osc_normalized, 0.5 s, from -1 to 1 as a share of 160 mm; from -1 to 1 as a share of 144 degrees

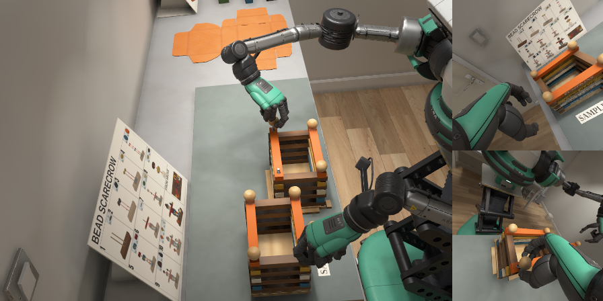R 543 -77 1030, -1 0 -100, -76 65 1, 22, tips 15 27 124, 24 64 125, 6 63 125, -10 43 56, -22 42 51. L 491 397 1050, 0 -1 -100, -100 1 0, 44, tips 15 -17 125, 24 -76 125, 6 -77 125, -10 -40 66, -22 -39 59. Base. Camera 624 979 1886, 4 -74 -67, -100 3 -10

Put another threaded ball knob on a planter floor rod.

[0.009, -0.013, -0.047, 0.000, 0.000, 0.000, 0.85, 0.000, 0.000, 0.000, 0.000, 0.000, 0.000, 0.000, 0.000, 0.000, 0.000, 0.000, 0.000, 0.000, 0.000, 0.000, 0.000, 0.000, 0.000, 0.000, 0.000, 0.000, 0.08, 0.000, 0.000, 0.000, 0.000, 0.000, 0.000, 0.000, 0.000, 0.000, 0.000, 0.000, 0.000, 0.000, 0.000, 0.000, 0.000, 0.000, 0.000]
